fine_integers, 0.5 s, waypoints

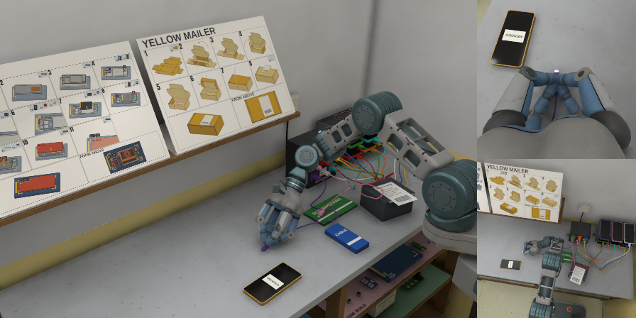R 343 -539 22, 70 12 -71, -37 -78 -50, 3, tips 0 -11 153, 9 0 153, 0 10 154, -9 0 153. Base. Camera 1098 218 854, -57 -67 -47, -76 66 -1
34290,-53930,2225,-24974,7916,-9669,251,0,-1132,15345,923,0,15315,0,1019,15351,-919,0,15307,0,0,0

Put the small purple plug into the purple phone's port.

34334,-53871,1769,-24968,7935,-9654,0,0,-1250,15440,721,0,15227,0,710,15255,-735,0,15232,-99,0,-2
